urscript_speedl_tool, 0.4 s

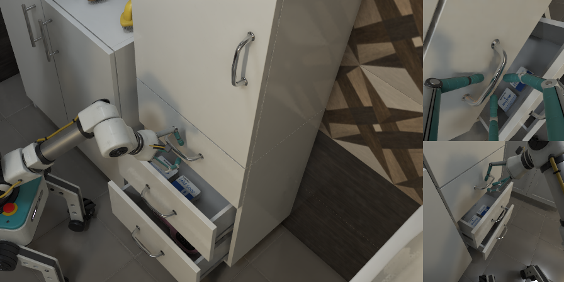R -32 1211 942, 49 73 47, -53 68 -50, 40, tips 0 -26 200, 22 13 199, -23 13 200. Camera 1680, 5 78 63, 100 -6 0

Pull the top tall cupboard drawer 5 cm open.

speedl(in_tool([-0.002, 0.001, 0.006, 0.00, 0.00, 0.00]), a=5)
rq_move(196)
set_thumb([0.000, 0.000, 0.000])
set_index([0.000, 0.000, 0.000])
set_middle([0.000, 0.000, 0.000])
